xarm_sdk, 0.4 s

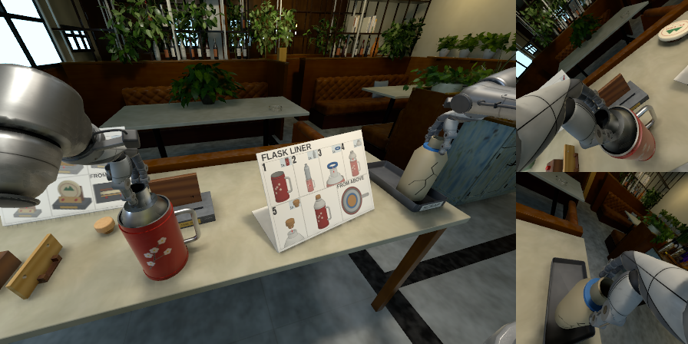R 576 -779 229, 0 0 -100, 82 -58 0, 74, tips 11 6 134, 26 96 136, 7 96 135, -11 43 71. L 524 148 252, 0 0 -100, -100 1 0, 35, tips 14 -25 134, 26 -76 136, 6 -76 135, -11 -47 60. Base. Camera 140 -25 520, 81 -21 -55, -25 -97 0
right.set_servo_cartesian([576.3, -779.5, 228.8, 179.9, -0.1, 54.8])
right.set_gripper_position(605)
right.move_thumb(11.3, 5.9, 133.7)
right.move_index(25.5, 96.0, 135.7)
right.move_middle(7.2, 95.8, 135.4)
right.move_ring(-11.1, 43.4, 71.1)
left.set_servo_cartesian([524.2, 148.0, 252.4, 179.8, 0.2, -90.8])
left.set_gripper_position(286)
left.move_thumb(14.3, -24.7, 133.9)
left.move_index(26.4, -75.6, 135.5)
left.move_middle(6.2, -75.9, 134.9)
left.move_ring(-10.6, -47.0, 60.1)
base.move(0.0, 0.0, 0.0)

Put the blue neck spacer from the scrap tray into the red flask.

right.set_servo_cartesian([576.3, -779.7, 228.7, 180.0, -0.1, 54.8])
right.set_gripper_position(486)
right.move_thumb(12.9, 14.5, 133.8)
right.move_index(25.5, 89.7, 135.6)
right.move_middle(7.1, 87.7, 135.4)
right.move_ring(-11.1, 43.2, 70.5)
left.set_servo_cartesian([524.4, 147.4, 251.3, 179.8, 0.3, -90.9])
left.set_gripper_position(303)
left.move_thumb(14.3, -23.5, 133.9)
left.move_index(26.4, -76.5, 135.4)
left.move_middle(6.3, -76.8, 134.9)
base.move(0.0, -0.1, 0.0)
